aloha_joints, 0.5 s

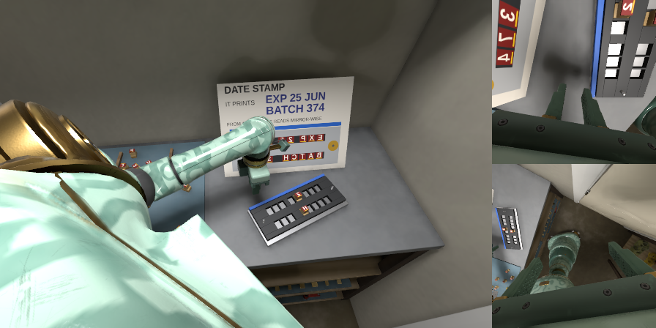R joints 145 40 -123 95 -90 112 -173, 428 -241 533, 2 0 -100, 0 -100 0, 110. L joints 11 33 -15 102 78 -124 32, 382 328 76, 0 1 -100, -50 -86 -1, 27. Torso joints 456. Base. Head 46 51. Camera 85 55 668, 44 45 -77, 72 -70 0
[0.195, 0.574, -0.261, 1.775, 1.354, -2.173, 0.565, 0.25, 2.538, 0.706, -2.144, 1.664, -1.563, 1.961, -3.011, 1.00, 0.456, 0.000, 0.000, 0.000, 0.802, 0.885]

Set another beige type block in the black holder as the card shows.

[-0.299, 0.810, 0.128, 1.917, 1.410, -1.903, -0.027, 0.25, 2.537, 0.707, -2.145, 1.665, -1.564, 1.959, -3.010, 1.00, 0.457, 0.000, 0.000, 0.000, 0.802, 0.885]
